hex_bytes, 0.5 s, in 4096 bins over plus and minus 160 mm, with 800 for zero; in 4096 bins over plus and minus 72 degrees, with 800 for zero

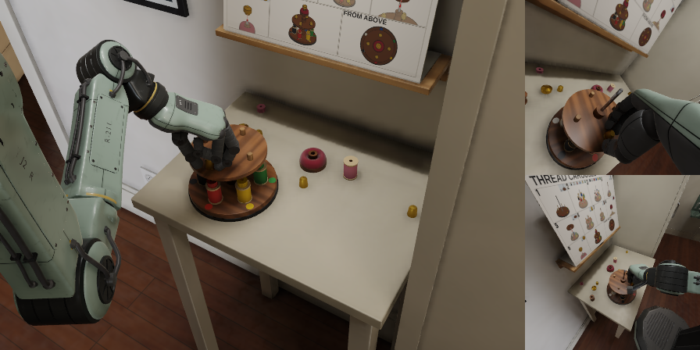R -154 674 733, 0 100 0, 100 0 8, 19, tips 19 37 148, 31 76 150, 8 76 150, -13 51 69. Camera 800, -5 70 71, 100 8 0

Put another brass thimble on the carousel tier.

813816701800800800C9A7FE7D78018008297FF8018278008017F085C
